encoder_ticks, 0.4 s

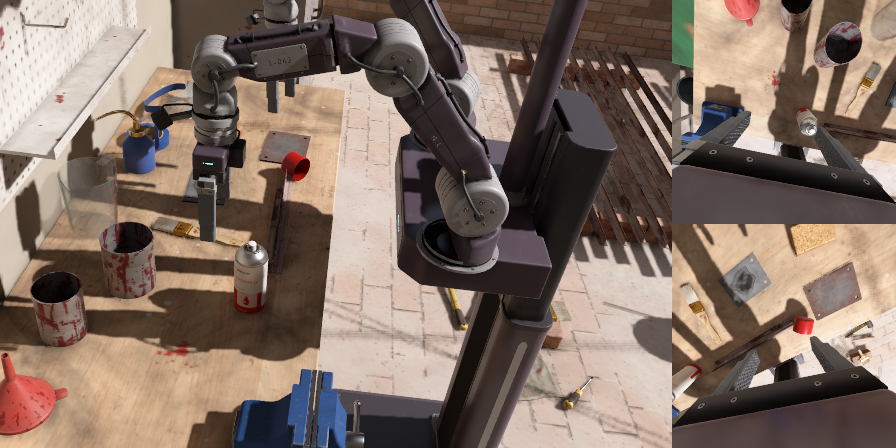R joints 18 30 88 1 67 -2, 432 -299 1123, -7 4 -100, -28 -96 -2, 88. L joints 7 30 75 0 76 -7, 480 238 1178, 0 -1 -100, 0 -100 1, 110. Torso joints 771. Camera 304 1121 1846, -2 -80 -60, -99 -6 11
2248,2385,3048,2062,2813,2028,88,2129,2384,2900,2052,2908,1965,110,771

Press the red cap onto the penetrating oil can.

2332,2511,3051,2064,2717,2073,84,2137,2387,2894,2048,2911,1959,110,771
